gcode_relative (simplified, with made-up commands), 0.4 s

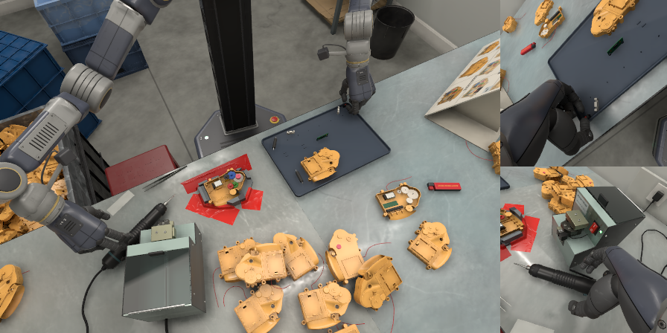R 562 -435 82, -23 20 -95, 85 51 -10, 60, tips 15 10 124, 23 84 125, 6 85 125, -10 40 66, -21 39 60. L 338 261 12, -21 0 -98, -98 -4 21, 3, tips 17 -33 106, 18 -60 108, 6 -43 74, -10 -40 66, -21 -39 60. Base. Camera 883 -178 738, -50 11 -86, 28 96 -4

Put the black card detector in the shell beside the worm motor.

T1 G91 G1 X0.0 Y0.0 Z0.0 A0.0 B0.0 C0.0 S60.5
T2 G91 G1 X0.0 Y0.0 Z-6.3 A0.0 B0.0 C0.0 S3.1
